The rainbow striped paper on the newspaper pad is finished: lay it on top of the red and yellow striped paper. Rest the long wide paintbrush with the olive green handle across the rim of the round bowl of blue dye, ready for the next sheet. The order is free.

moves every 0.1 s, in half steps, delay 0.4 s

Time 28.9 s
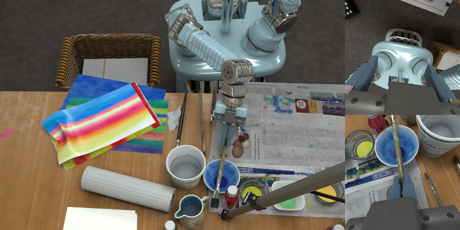C558 R531819419486579440403500522008e503799521 L564789527500600500400500495094e610770578

R500494502
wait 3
R500498500
R500502500
R500508502
R500512502
R498512502500502500500e491506494
R498512502
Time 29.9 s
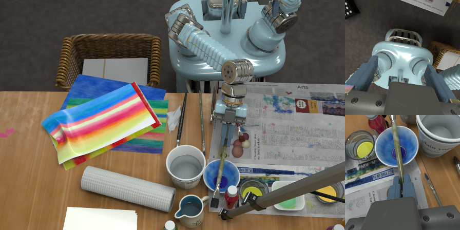C558 R532819419486579440403500523008e503799521 L564789527500600500400500495094e610770578

R500510502
hold
R500500502
hold
hold
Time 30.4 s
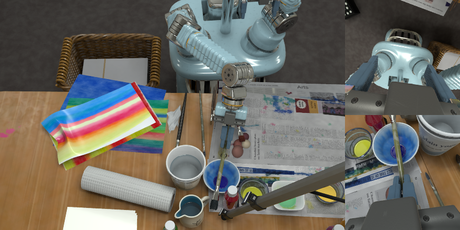C558 R532823419486579440403500523008e501799520 L564789527500600500400500495094e610770578

hold
hold
R500498502500500500518
hold
hold
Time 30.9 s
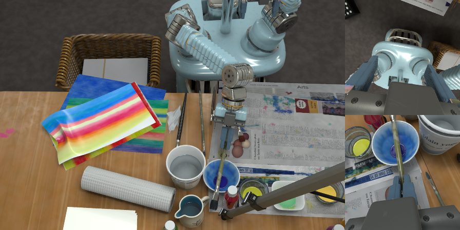C558 R532823419486579440403500523008e500799520 L564789527500600500400500495094e610770578

hold
hold
R501490506
R502480512500500500509
R504466524
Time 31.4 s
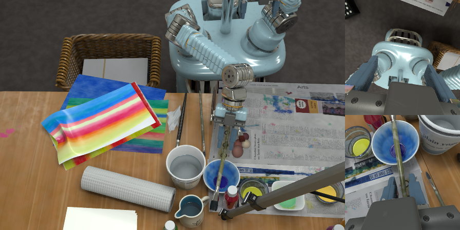C558 R532823419486579440403500523026e500799520 L564789527500600500400500495094e610770578

R509454539500500500520
R514442558
R519436574500500500504
R518436580
R518440578
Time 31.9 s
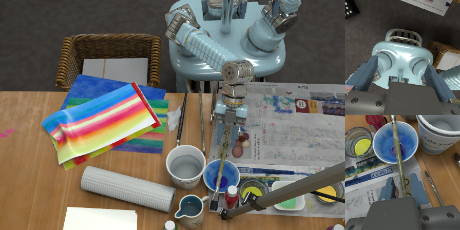C558 R532819422486579440403500523041e500796523 L564789527500600500400500495094e610770578

R515452562
R510468543
R503486520
R501494508
R500496502
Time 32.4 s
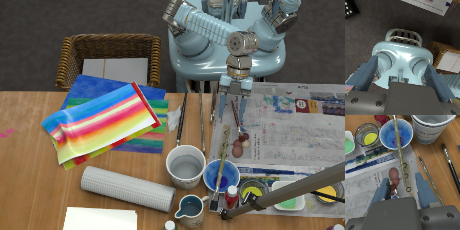C558 R536804440486578440403500523050e497786534 L564789527500600500400500495094e610770578

hold
hold
hold
hold
hold
